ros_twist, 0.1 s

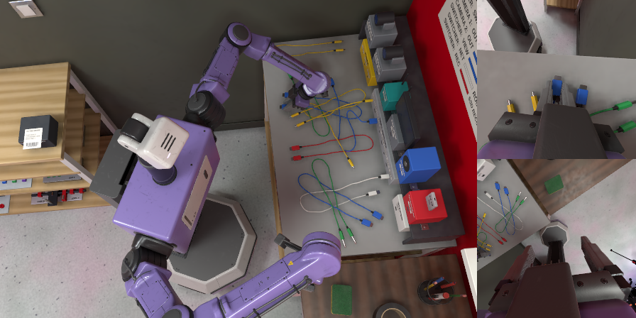R 490 -114 436, 0 0 -100, 0 -100 0, 94. L 266 521 19, -48 -13 -87, -26 97 0, 19. Base. Camera 423 -266 1528, -17 32 -93, 95 31 -7

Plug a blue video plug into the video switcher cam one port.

right_twist: {linear: {x: 0.000, y: 0.000, z: 0.000}, angular: {x: 0.00, y: 0.00, z: 0.00}}
right_gripper: {position: 0.094}
left_twist: {linear: {x: 0.037, y: 0.006, z: 0.100}, angular: {x: 0.00, y: 0.00, z: 0.43}}
left_gripper: {position: 0.000}
cmd_vel: {linear: {x: 0.000, y: 0.000}, angular: {z: 0.00}}
